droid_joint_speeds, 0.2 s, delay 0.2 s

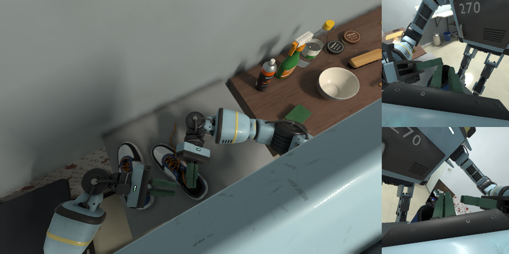R joints 68 19 -58 80 -37 93 -131, 362 2 158, -77 64 10, 51 50 70, 2. L joints 93 39 -80 95 -37 78 -108, 384 57 176, -63 -69 -36, -59 73 -35, 16. Torso joints 440. Base. Camera 307 -37 744, 33 -11 -94, -59 -80 -11

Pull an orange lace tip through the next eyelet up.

[0.01, 0.01, -0.02, 0.00, 0.01, -0.01, -0.01, 1.00, -0.13, -0.39, 0.09, -0.56, 0.14, 0.54, -0.56, 0.85, -0.001, 0.000, 0.000, 0.00]
